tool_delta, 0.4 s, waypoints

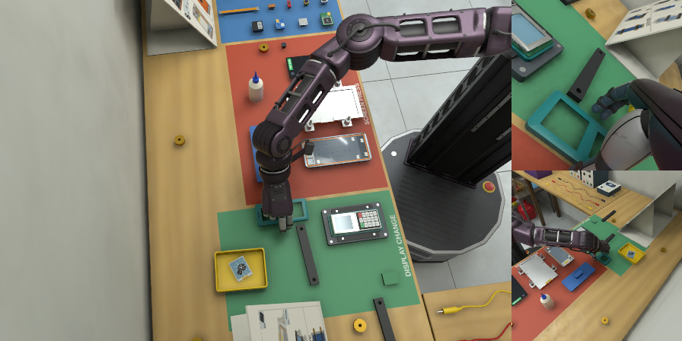R 55 881 255, 0 100 0, 13 0 -99, 62, tips 13 2 105, 20 77 106, 5 77 105, -8 34 55, -18 33 50. Base. Camera 901, -1 93 37, 100 1 0

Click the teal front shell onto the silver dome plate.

R500500506500501500495t500503500i500497500m500495500r500500500l500499499 B500500500
